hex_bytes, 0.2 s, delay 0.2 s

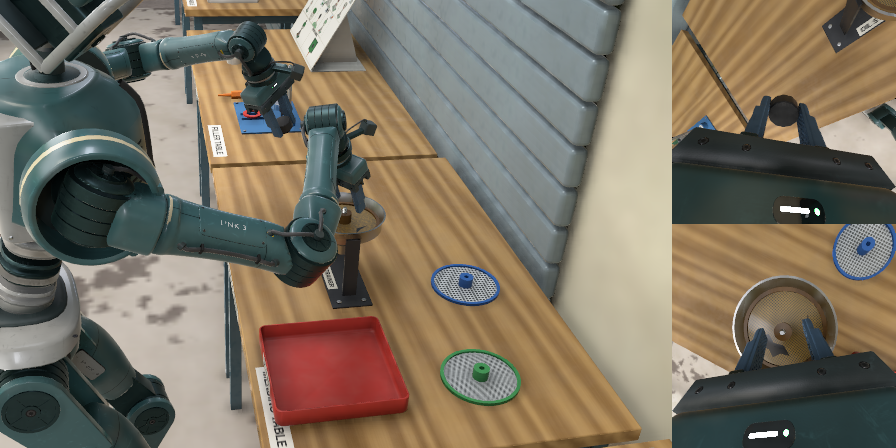R 66 764 1362, 25 91 32, 78 1 -62, 51. L -71 705 1568, 35 92 20, -52 37 -77, 37. Base. Camera 941, 3 52 86, 100 -6 0

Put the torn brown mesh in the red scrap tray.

7E37F58398008008008A6800800800800800800C2E800800800
